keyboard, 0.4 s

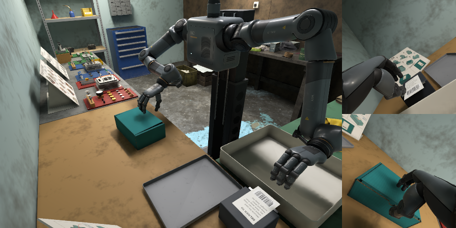R -131 483 889, -21 97 -13, -80 -25 -55, 59, tips 17 9 124, 27 85 125, 6 84 125, -16 84 121. L 294 460 394, -58 75 -33, 64 67 38, 24, tips 17 -27 124, 25 -67 125, 6 -67 124, -14 -68 121. Base. Camera 597, -2 50 86, 100 5 0

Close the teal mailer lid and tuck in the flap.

R> x1 L> a56 r30 w52 k2 e6 j6 z3 thumb 0 1 0 index 0 -1 0 middle 0 -1 0 ring 0 -1 0
